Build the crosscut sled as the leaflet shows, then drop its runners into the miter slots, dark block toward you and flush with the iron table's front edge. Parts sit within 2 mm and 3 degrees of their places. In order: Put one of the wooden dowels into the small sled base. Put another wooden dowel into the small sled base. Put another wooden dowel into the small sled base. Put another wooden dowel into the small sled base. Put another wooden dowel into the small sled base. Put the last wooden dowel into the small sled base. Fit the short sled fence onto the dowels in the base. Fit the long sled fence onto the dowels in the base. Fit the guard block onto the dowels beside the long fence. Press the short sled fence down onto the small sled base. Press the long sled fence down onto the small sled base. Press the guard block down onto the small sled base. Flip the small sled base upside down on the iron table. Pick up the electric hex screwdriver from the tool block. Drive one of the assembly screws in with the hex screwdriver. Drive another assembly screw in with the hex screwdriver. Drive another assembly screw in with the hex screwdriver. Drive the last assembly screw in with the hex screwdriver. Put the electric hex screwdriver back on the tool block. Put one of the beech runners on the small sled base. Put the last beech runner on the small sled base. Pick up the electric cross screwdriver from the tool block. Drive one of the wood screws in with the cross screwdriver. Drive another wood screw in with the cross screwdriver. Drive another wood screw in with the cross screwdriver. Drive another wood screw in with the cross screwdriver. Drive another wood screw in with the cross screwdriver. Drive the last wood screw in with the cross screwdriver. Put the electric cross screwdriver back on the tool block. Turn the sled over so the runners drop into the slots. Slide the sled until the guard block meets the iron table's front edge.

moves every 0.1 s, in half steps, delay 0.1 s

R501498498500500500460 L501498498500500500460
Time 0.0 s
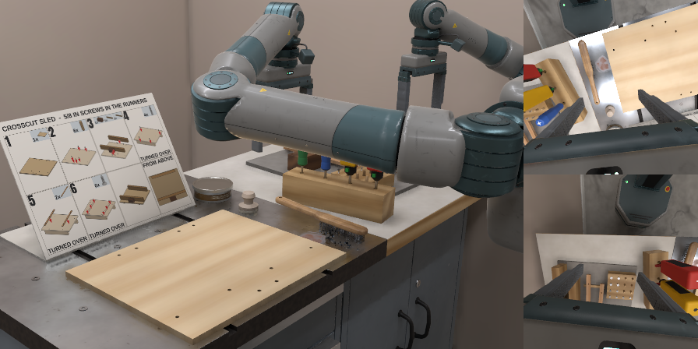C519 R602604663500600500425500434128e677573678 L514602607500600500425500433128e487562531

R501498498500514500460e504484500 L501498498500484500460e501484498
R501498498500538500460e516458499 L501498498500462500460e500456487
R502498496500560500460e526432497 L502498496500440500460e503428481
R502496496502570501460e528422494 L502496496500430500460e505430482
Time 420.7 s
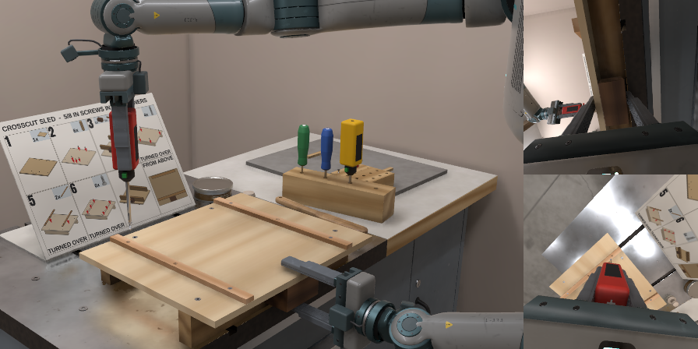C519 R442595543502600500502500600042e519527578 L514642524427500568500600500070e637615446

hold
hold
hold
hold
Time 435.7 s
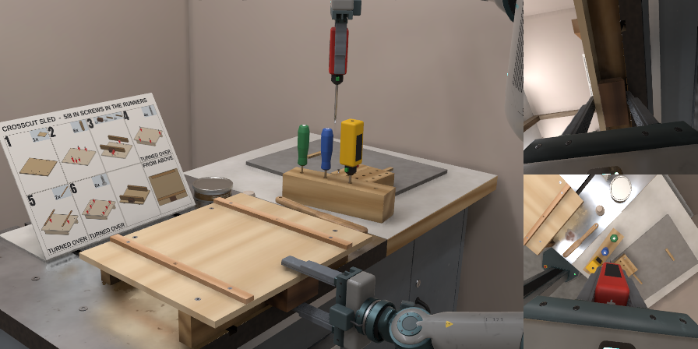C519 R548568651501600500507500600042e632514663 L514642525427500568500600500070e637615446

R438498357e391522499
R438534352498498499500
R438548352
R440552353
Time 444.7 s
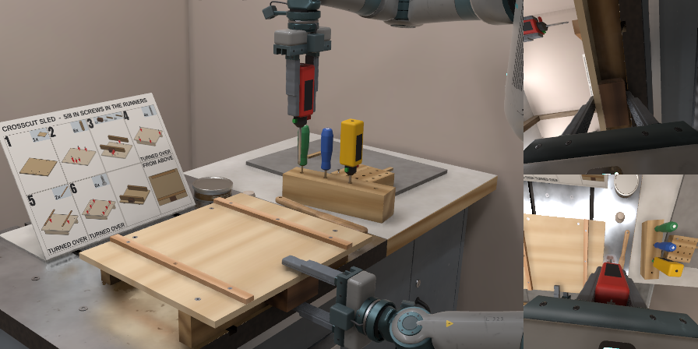C519 R525582604501600499567500575042e590529657 L514642525427500568500600500070e637615446

R560444629502424501500
R555448617502424501500
R550454606502424501500
R550466610501432498500
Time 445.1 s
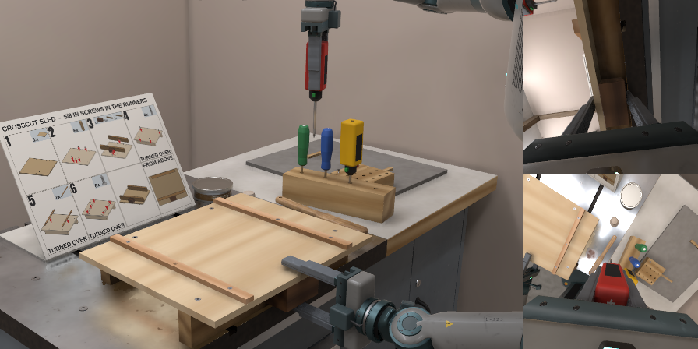C519 R535573627501600499527501596042e610521662 L514642525427500568500600500070e637615446

R553478621503440499500
R554504619503442499500
R551534608502438501500
R546568595502432501500
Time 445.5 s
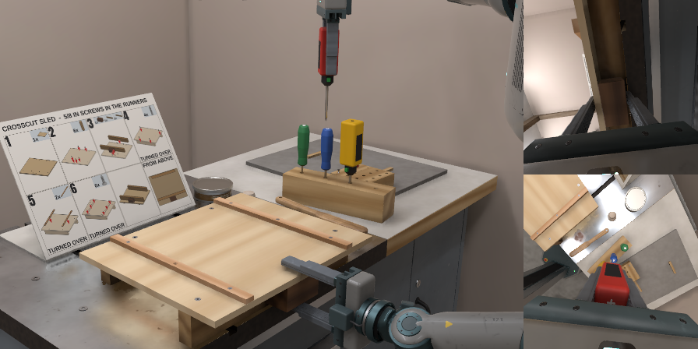C519 R544569647502600500489500599042e625517663 L514642525427500568500600500070e637615446

R544592591500428500500
R542606590502426501500
R541610588502426501500
R535598573502438501500
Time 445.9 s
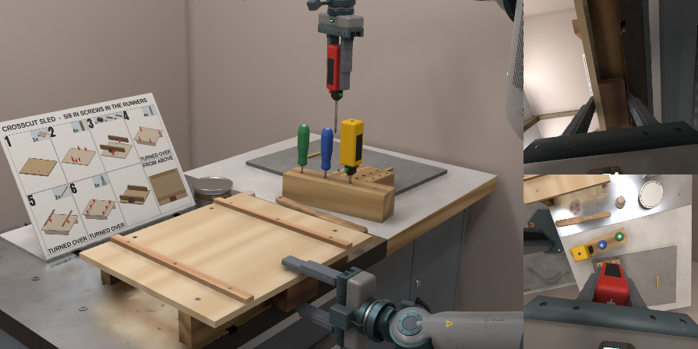C519 R551584664502600500449501586042e635515662 L514642525427500568500600500070e637615446

R527584554502454501500
R515566528502474501500
R508554511
R501532498
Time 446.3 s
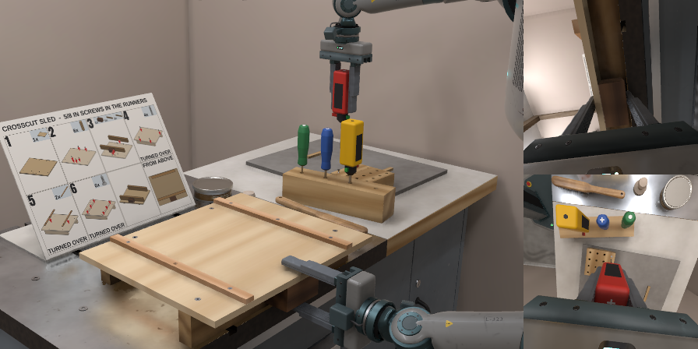C519 R556601676501600501426501567042e637515662 L514642525427500568500600500070e637615446

hold
hold
hold
hold
R499494497500476500500
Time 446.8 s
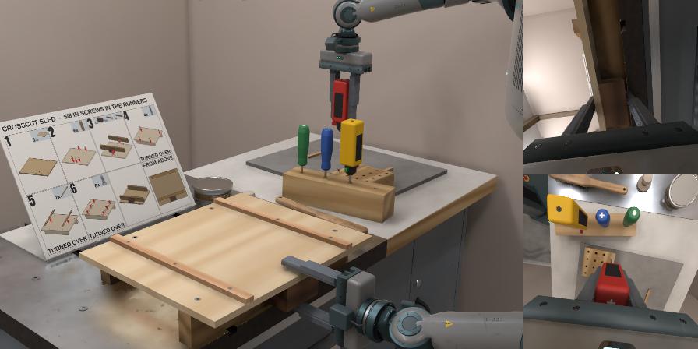C519 R556605676501600501425500566042e637516662 L514642525427500568500600500070e637615446

R497494496500452500500
R496496496500432500500
R496496494500428500500
R496496494500428500500
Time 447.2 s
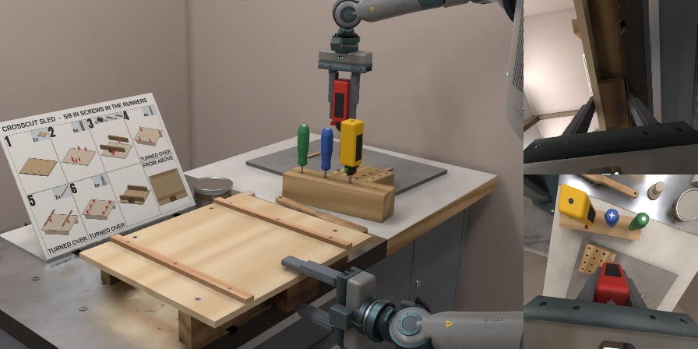C519 R556605676501600501412500547042e636516662 L514642525427500568500600500070e637615446

R496494494500430500500
R496494494500436500500
R496496494500448500500
R498502495500468500500
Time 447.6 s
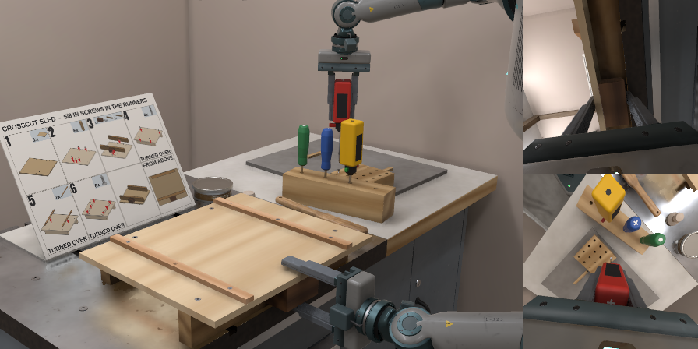C519 R555605675500600501400500507042e636516662 L514642525427500568500600500070e637615446

R500510496
R502514496
R502516496
R504512497499508502500
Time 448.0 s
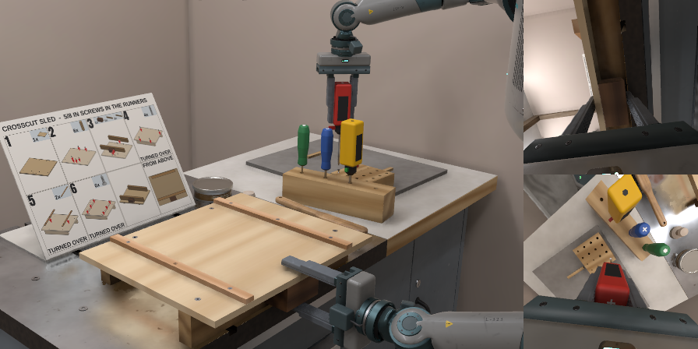C519 R554607675500600501400500492042e635517662 L514642525427500568500600500070e637615446

R504510497499518502500
R504504497500540500500
R504502497500560500500
R504500497500574500500
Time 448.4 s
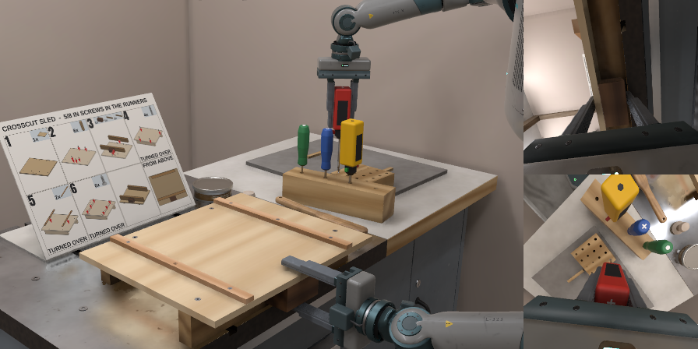C519 R554610675500600501400500502042e635517662 L514642525427500568500600500070e637615446

R504500497500578500500
R504496497500574500500
R504496496500562500500
R504496496502540501500
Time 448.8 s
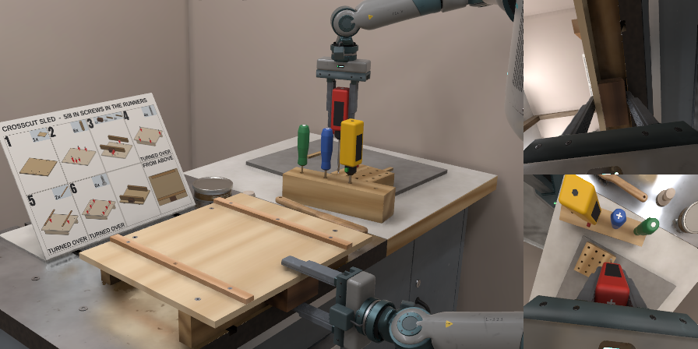C519 R555610675501600501411500546042e635518662 L514642525427500568500600500070e637615446

R502496496502520501500
hold
R501494498
R502492496
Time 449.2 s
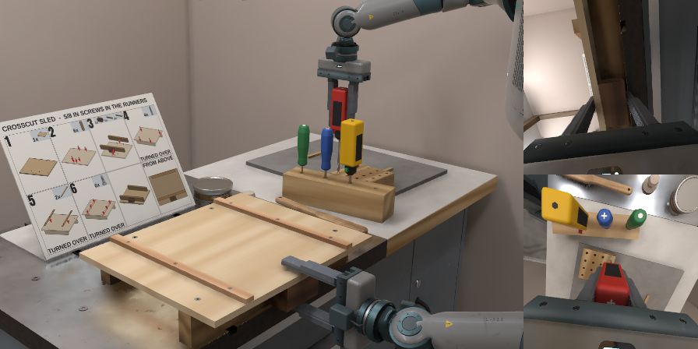C519 R555610675501600501421500561042e635517662 L514642525427500568500600500070e637615446

R502488496
R502486496
R502486496
R502484496
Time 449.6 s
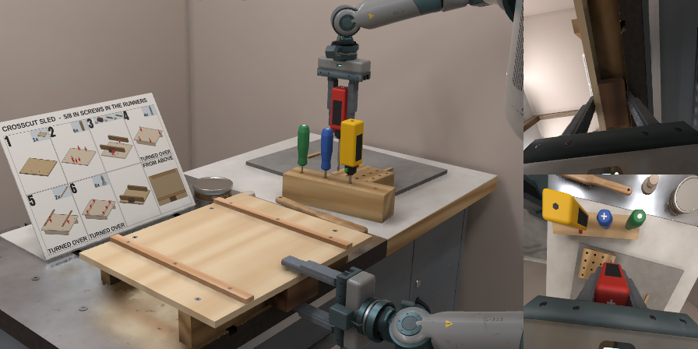C519 R555609675501600501421500561042e635517662 L514642525427500568500600500070e637615446

R501482498
R501478498
R502474496
R502470496
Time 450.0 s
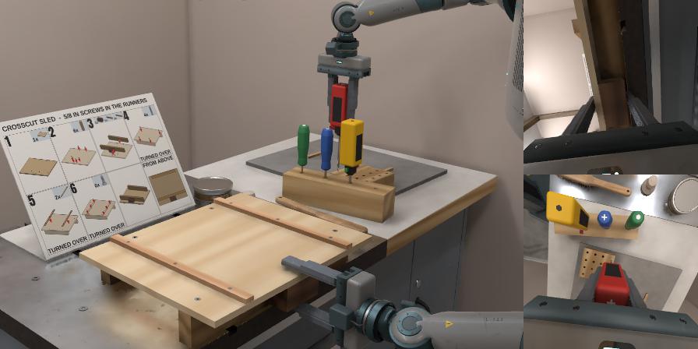C519 R555607675501600501421500561042e636517662 L514642525427500568500600500070e637615446

R502468496
R502474496
hold
hold
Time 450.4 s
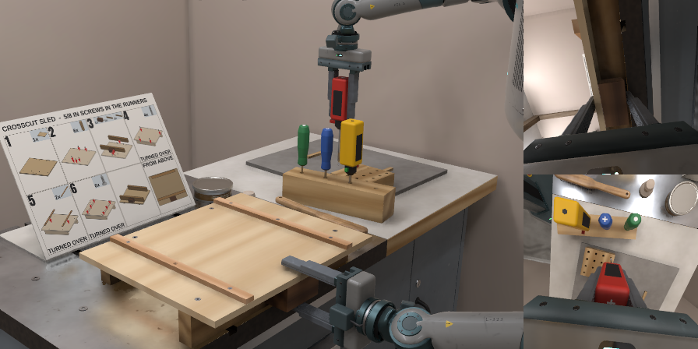C519 R555603675500600501421500561042e636516662 L514642525427500568500600500070e637615446

hold
R491448482500506500500
R480400463500510500500
R469362442500516500500
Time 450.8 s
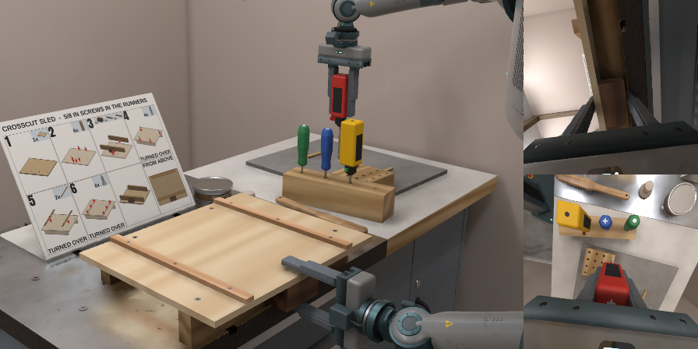C519 R554599674501600501422500562042e637515662 L514642525427500568500600500070e637615446

R465356431500518500500
R460358424498522499500
R457364420498524499500e439508505 Le499502502
R448390407498524499500
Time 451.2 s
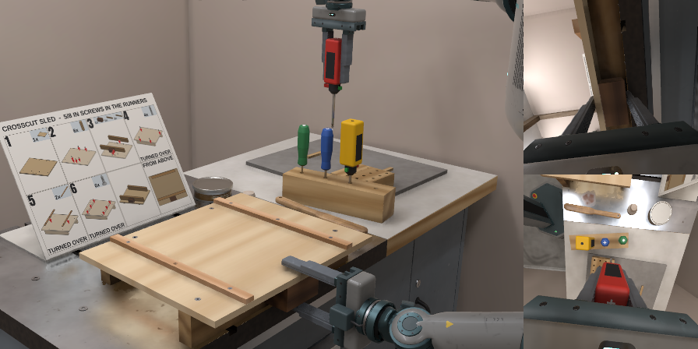C519 R548575662501600501429499571042e633515662 L514642525427500568500600500070e637615446

R439418386500522500500
R427452369500520500500
R425488364500520500500
R423512363498522499500
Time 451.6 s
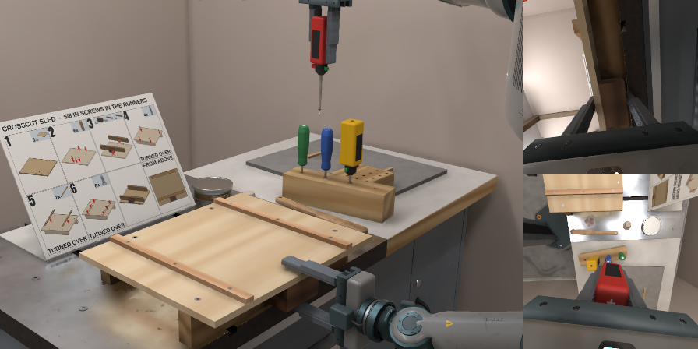C519 R537563644501600501439500579042e618518663 L514642525427500568500600500070e637615446

R424524361500522500500
R425528359500522500500e378520472
R425528359499522502500e377510465
R424526361499522502500e378496459
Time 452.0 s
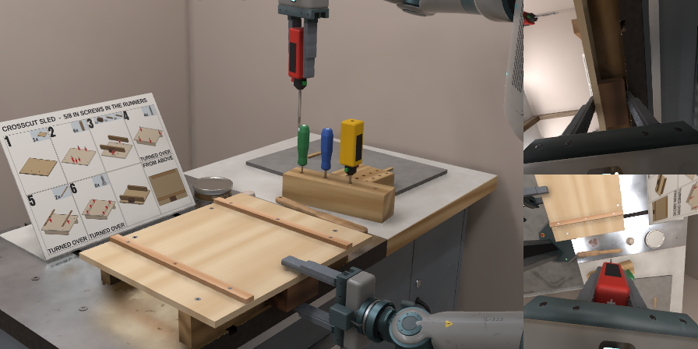C519 R523568620502600501450500587042e596523659 L514642525427500568500600500070e637615446

R424526361499522502500e377498451
R424526361499520502500e375504442
R423526360499520502500e375506433
R423526360499520502500e379500425
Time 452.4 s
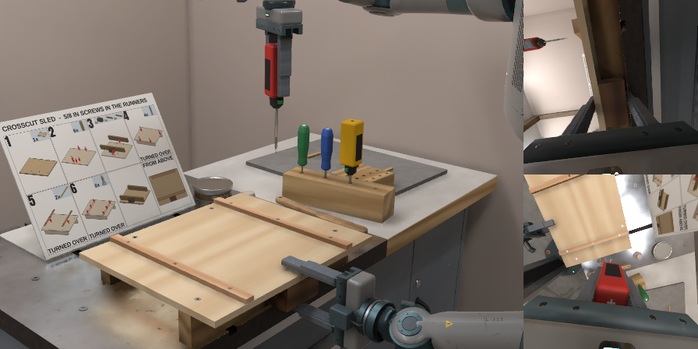C519 R510573596502600501462500593042e574523651 L514642525427500568500600500070e637615446

R423526360499522502500e382494418
R424528361499522502500
R424526361499522502500
R424526361499522502500
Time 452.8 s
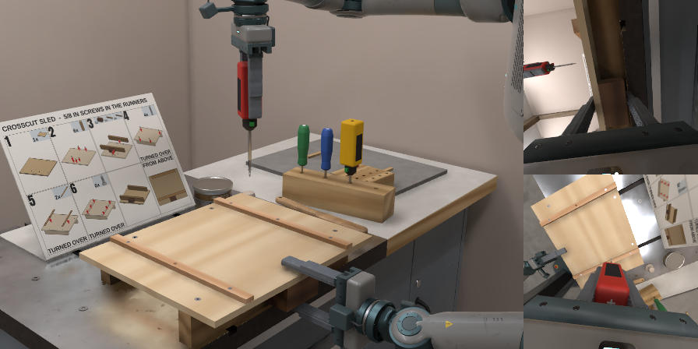C519 R496578573502600501475500597042e553523637 L514642525427500568500600500070e637615446

R424528361499522502500
R423528360499522502500
R423528360499520502500
R423526360501520503500
